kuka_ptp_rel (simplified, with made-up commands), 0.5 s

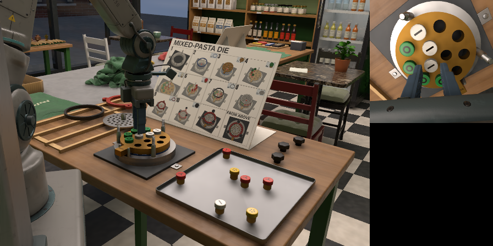R joints 17 24 -33 124 22 37 17, 342 -286 82, 0 0 -100, -99 -12 0, 27. Torso joints 540. Base. Camera -528 -142 437, 89 -28 -36, -29 -96 3

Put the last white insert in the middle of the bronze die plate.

PTP_REL {A1 9.90, A2 -6.82, A3 -1.00, A4 4.19, A5 -6.31, A6 0.43, A7 -21.14}
GRIP(38.1)
